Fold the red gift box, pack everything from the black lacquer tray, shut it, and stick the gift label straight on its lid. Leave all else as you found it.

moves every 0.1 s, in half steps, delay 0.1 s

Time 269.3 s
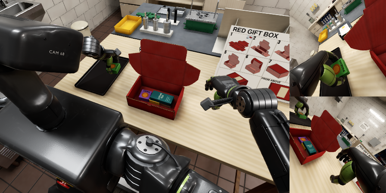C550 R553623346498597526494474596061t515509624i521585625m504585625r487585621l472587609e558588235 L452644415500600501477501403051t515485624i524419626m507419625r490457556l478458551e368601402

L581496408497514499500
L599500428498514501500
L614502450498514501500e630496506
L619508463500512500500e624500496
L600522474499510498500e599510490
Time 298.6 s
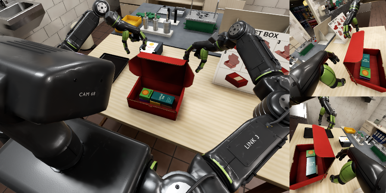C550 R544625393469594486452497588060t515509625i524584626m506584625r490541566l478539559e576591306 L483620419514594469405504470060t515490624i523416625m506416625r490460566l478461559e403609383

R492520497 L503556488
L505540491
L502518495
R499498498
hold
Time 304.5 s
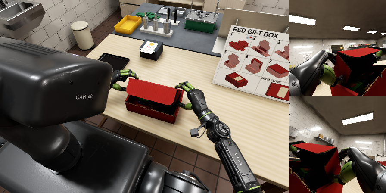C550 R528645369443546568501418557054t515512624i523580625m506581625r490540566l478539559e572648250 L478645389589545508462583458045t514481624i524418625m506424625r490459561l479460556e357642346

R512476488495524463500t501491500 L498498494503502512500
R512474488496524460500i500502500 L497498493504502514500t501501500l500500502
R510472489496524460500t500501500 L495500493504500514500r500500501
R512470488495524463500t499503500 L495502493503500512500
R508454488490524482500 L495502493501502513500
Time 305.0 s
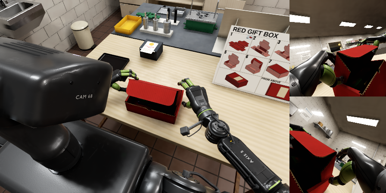C550 R533640367477563574486422561070t516503624i523588626m506588625r490540566l478539559e583628249 L477645389583555509453579461048t514483624i524417625m506422625r490459564l478461558e355637348

R499432487485524511500 L495500493502502514500r500500501
R496420495480522530500 L495500493504502514500
R497420508478522536500 L497498497504500514500
R479438511479510522500 L497496499504500514500
R450466504478488499500 L498496501503502512500t500504500m500497500r500501501l501500501
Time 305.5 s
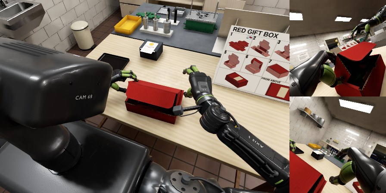C550 R533622366482572567510434574068t515505624i523588626m506588625r490540566l478539559e588615256 L476645388576564510443573464048t515483624i524417625m506422625r490459565l478461558e354629351

R426486495478472484500 L498496501501502513500i499504500
R413498490478466479500 L497494499502500514500i499505500m500498500
R411504491477466477500 L497494499504500514500i499506500
R413504494477466477500 L497494499504502514500
R420506497478468479500e481470591 L498494501503502512500i500506500
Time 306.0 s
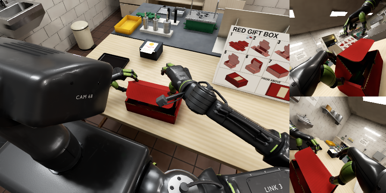C550 R513622364481587545480452585068t515505624i523588626m506588625r490540566l478539559e588610275 L476644388568573511434567466053t515487624i524417625m506420625r490460566l479461559e354621356

R426512501481470480500 L498494501503500512500i500507500
R445526504487478486500 L497496499504500514500
R466542508 L497494499502500514500
R487538506 L498496496502502510500
Li499507499
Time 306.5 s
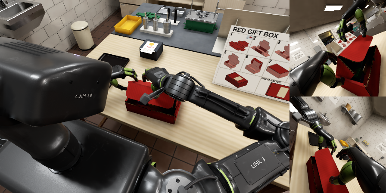C550 R499630365486594530458467585068t515505624i523588626m506588625r490540566l478539559e582608294 L475644388559580512426559468052t515487624i524419626m506420625r490460566l479461559e354613360

R499500498500500500500 L500498496501500502500
hold
hold
R500500500
R504510505503500501500 L498500496
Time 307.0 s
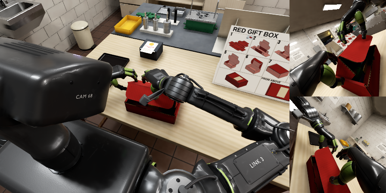C550 R498631365486594530458467585068t515505624i523588626m506588625r490540566l478539559e582609294 L475644388558581512425558468051t515487624i523421625m506420625r490460566l479461559e355612360

R508522508503498503500 L498500494i500504500
R509524507506498504500 Li500504500
R508520503511500506500 L500498496i500503500
R505518502511500504500 L500498496
R503518503508500503500 L499500494499500503500
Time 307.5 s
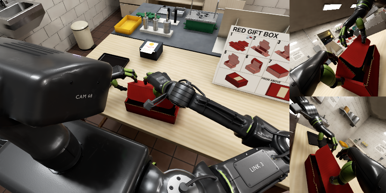C550 R500636367482592535459461582068t516505624i523588626m506588625r490540566l478539559e583614291 L475644388558581512425558468051t515487624i524421625m506420625r490460566l479461559e354612360

R504520505505500502500t499501500 L497500493500500504500
R504520505 L499500492500502504500i500502500
R502518506t498501500 L499502492
R502516506t498501500 L499502494499500503500
R502510504 Li500501500
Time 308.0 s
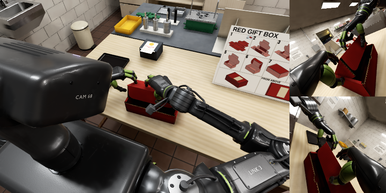C550 R501641369481591537459458581068t516505624i523588626m506588625r490540566l478539559e582618288 L474645386555582512423556468051t515487624i523421625m506420625r490460566l479461559e354611360

L500500496
Rt497502500
hold
R501500497 L500498496i501501500
R499508494503498501500 L500498489500502504500
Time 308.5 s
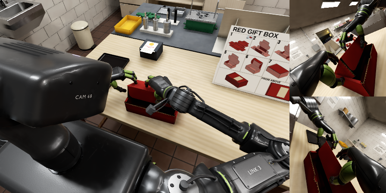C550 R501642369481591537459458581068t516505624i523588626m506588625r490540566l478539559e582619288 L474645386555583512423555468052t515487624i523420625m506420625r490460566l479461559e354612360

R497514488505498502500 L500498480499502507500
R497518484508500503500 L502500475500500509500
R497518484508500503500t498501500 L501506473498500510500
R497518484 L500514476498502510500
R496516486503498501500 L498518481498502512500
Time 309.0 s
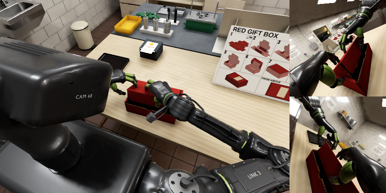C550 R500646366479589541460454579068t515505624i523589626m506588625r490540566l478539559e582623284 L474646381549587510419549468052t515487624i524420625m506420625r490460566l479461559e355611360

R498508490503500501500i501499500 L498516486498502510500
R499496494e503494497 L498512490499500507500
R505478491500500500500 L499510494499500507500
R513460490495498498500 L499512494499502507500
R528444488489498494500t499503500 L499516492500502509500i500504500
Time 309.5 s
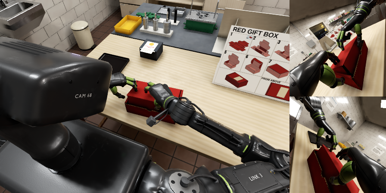C550 R500645364479588542460453579069t514504624i524588626m506588625r490540566l478539559e583623282 L473650379543590508416543467053t515487624i524418625m506420625r490460566l479461559e356611361

R545434487483498490500i499500500 L499518492498502510500
R563436484480496489500 L499518494498500512500i500505500
R575442483482492488500t501499500 L499518494498500512500
R584446483483488490500 L499518494
R580452483483488492500 L498518496500502504500
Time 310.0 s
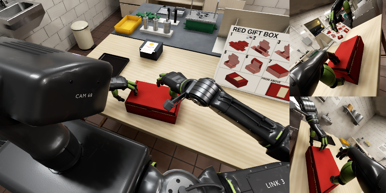C550 R516630360486595527453470583066t514507624i523588626m506588625r490540566l478539559e588605276 L473654378535593507412535467052t515487624i524421626m506419625r490460566l479461559e358612363

R549468488489492496500t501499500 L498520496499500503500
L499518498i500498500
L499514498i500497500m501502501
Li500497500
Lm501504502
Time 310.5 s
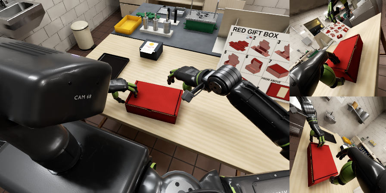C550 R524625358487597520448476582067t515506624i523588626m506588625r490540566l478539559e589600270 L472657377535593508412536468053t515487624i524421625m506417624r490460566l479461559e358613363

R502500499
hold
Lm500504502
L498508496t500495500i500505500m500506501
L497482499m500505501e501478506
L497452503i500505500
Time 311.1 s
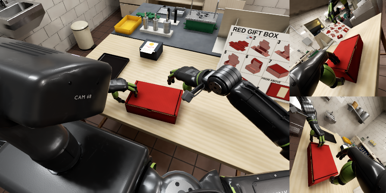C550 R525625358487597520448476582067t515506624i523588626m506588625r490540566l478539559e589600270 L472657377536593508413536468052t515486624i524420625m506418625r490460566l479461559e358613363

L501438522502492499500t500496501i500505500m500506500
L502450540505484496500m500505500
L507468562510476493500t500501500i500501500m500501499
L510482578512468493500t500494499i500504500m500504499
L511488585511466491500t500498500i500500499m500501500
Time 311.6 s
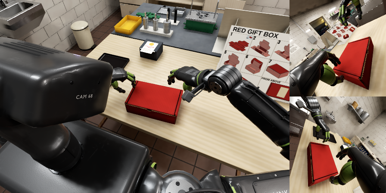C550 R525625358487597520449476582067t515506624i523588626m506588625r490540566l478539559e589600270 L473645386536592514417538459038t515481625i524428625m506427626r490460566l479461559e359609364

L509488586513466490500i500500499m500501500
L509488586515464489500i500498500
L511488585515464489500e537528519
L513488586513466490500e542526521
L513488586514466492500e549526522
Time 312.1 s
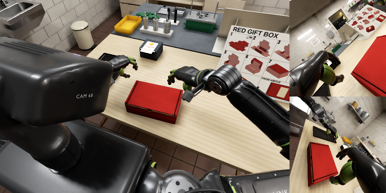C550 R525625358487597520448476582067t515506624i523588626m506588625r490540566l478539559e589600270 L476642411536586536438551440036t515479625i524427625m506428625r490460566l479461559e366616369

L513490586514464492500
L512492584515466489500
L514504579515472489500
L518518573516478491500
L522536567518486490500e549540503
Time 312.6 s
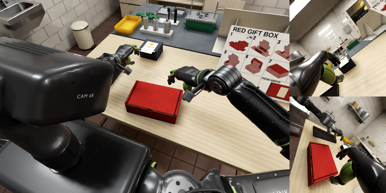C550 R525625358487597520448476582067t515506624i523588626m506588625r490540566l478539559e589600270 L479641435530578555463563431036t515479625i524427625m506427625r490460566l479461559e380624373

L524550561518496492500
L525560557518500492500
L524558551518502492500
L516538528
L505514507
